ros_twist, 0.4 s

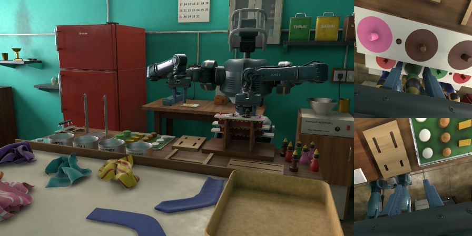R 344 -293 211, 0 0 -100, -1 -100 0, 42. L 422 67 155, -1 0 -100, 0 -100 0, 42. Base. Camera 1822 228 475, -92 -33 -22, -34 94 1

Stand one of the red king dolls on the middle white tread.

right_twist: {linear: {x: 0.000, y: 0.000, z: 0.000}, angular: {x: 0.00, y: 0.00, z: 0.00}}
right_gripper: {position: 0.042}
left_twist: {linear: {x: 0.000, y: 0.000, z: 0.034}, angular: {x: 0.00, y: 0.00, z: 0.00}}
left_gripper: {position: 0.049}
cmd_vel: {linear: {x: 0.000, y: 0.000}, angular: {z: 0.000}}
